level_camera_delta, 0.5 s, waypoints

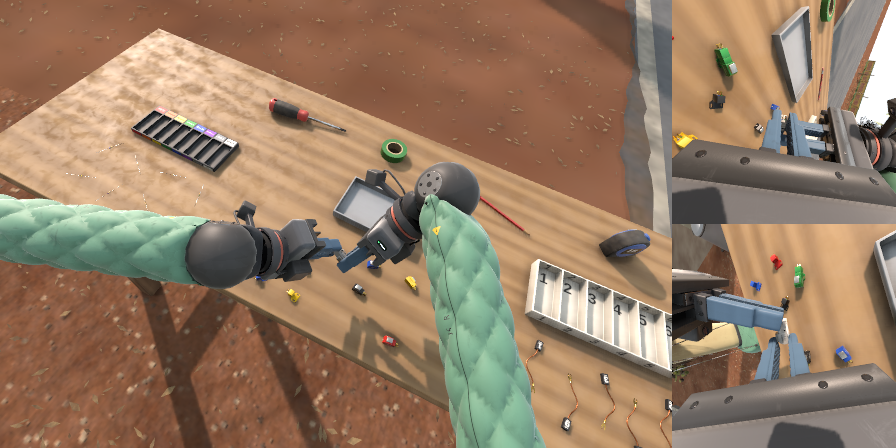R 82 546 265, -56 82 -15, 48 46 75, 14. L 50 536 284, 73 57 38, 56 -82 14, 10. Camera 621, 9 85 53, 99 -11 0

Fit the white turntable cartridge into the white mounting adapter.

R502501497500501500486 L502501498500501500491
